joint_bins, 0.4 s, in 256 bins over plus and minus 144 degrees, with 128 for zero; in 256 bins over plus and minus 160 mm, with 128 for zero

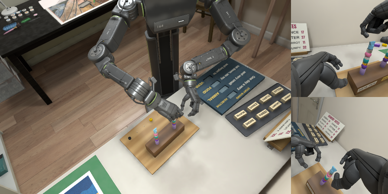R joints 71 41 -68 75 98 -59 -19, 619 -154 186, -9 20 -98, 68 73 8, 17, tips 14 19 91, 14 60 92, 5 37 62, -8 34 53, -18 34 48. L joints 61 16 -88 96 7 -71 134, 567 -75 103, 36 -56 -74, -87 -48 -5, 34, tips 12 -16 104, 20 -63 105, 5 -62 105, -8 -34 56, -18 -33 50. Torso joints 719. Base. Camera 1081 -286 906, -64 5 -77, 23 97 -13

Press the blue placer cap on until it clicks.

126 133 127 140 111 141 146 54 128 128 128 128 128 128 128 128 128 128 128 130 128 128 129 128 128 128 128 128 128 128 107 128 128 128 128 128 128 128 128 128 128 128 128 128 128 128 128 128 128 128
